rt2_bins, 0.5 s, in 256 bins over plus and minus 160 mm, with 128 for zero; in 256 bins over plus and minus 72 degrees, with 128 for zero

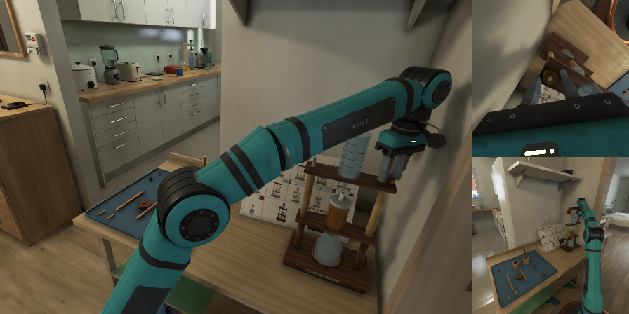R 349 -740 361, 0 0 -100, -34 94 0, 38. Base. Camera -217 -338 676, 90 -1 -44, 1 -100 4

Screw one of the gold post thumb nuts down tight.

0 128 128 128 128 128 129 211 128 128 128
